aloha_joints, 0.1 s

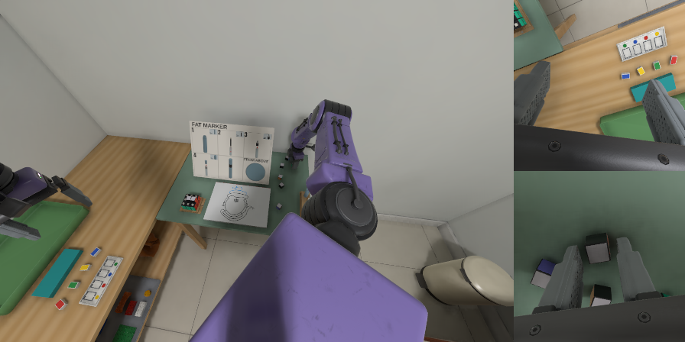R joints 103 63 -1 60 -6 -42 -88, 343 -678 776, 0 0 -100, -76 65 0, 36. L joints 148 -5 17 81 17 -79 42, 551 111 1153, 0 0 -100, 0 100 0, 94. Torso joints 822. Base. Head -50 52. Camera 98 -58 1530, 39 -47 -79, -77 -64 0
[2.576, -0.081, 0.300, 1.411, 0.290, -1.381, 0.728, 1.00, 1.791, 1.105, -0.021, 1.054, -0.097, -0.740, -1.537, 0.38, 0.822, 0.000, 0.000, 0.000, -0.876, 0.913]

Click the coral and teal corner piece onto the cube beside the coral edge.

[2.575, -0.082, 0.300, 1.410, 0.290, -1.381, 0.729, 1.00, 1.790, 1.106, -0.020, 1.054, -0.097, -0.739, -1.538, 0.38, 0.822, 0.000, 0.000, 0.001, -0.874, 0.914]
